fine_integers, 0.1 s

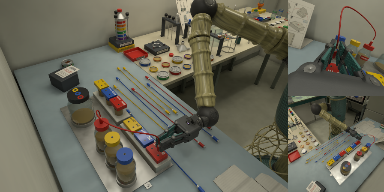R 801 145 136, 88 47 -1, 47 -88 1, 11. Camera 929 621 737, -10 -77 -63, -99 12 1
80129,14546,13618,-19537,-4968,-19462,1141

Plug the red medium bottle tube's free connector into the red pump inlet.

80128,14524,13639,-19545,-4961,-19467,29
